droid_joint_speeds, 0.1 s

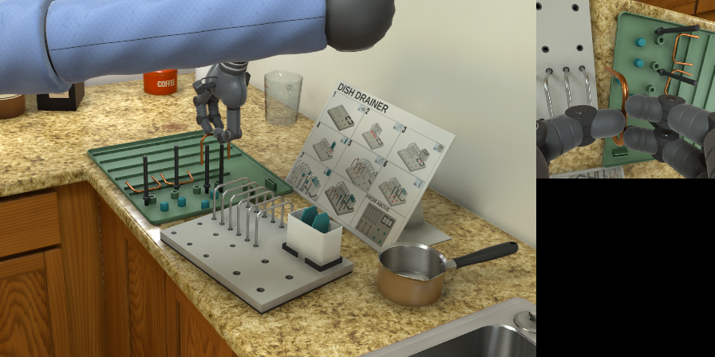R joints 107 56 -109 120 -61 9 85, 686 -217 226, 10 33 -94, 30 89 34, 0, tips 0 -12 159, 15 9 160, -15 9 160. Torso joints 843. Base. Camera -488 -1189 839, 74 52 -43, 59 -81 4

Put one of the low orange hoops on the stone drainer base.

[0.09, 0.61, -0.15, 0.30, 0.21, 0.08, -0.45, 1.00, 0.000, 0.000, 0.000, 0.000, 0.000, 0.000, 0.000, 0.000, 0.000, -0.015, 0.000, 0.000, 0.00]
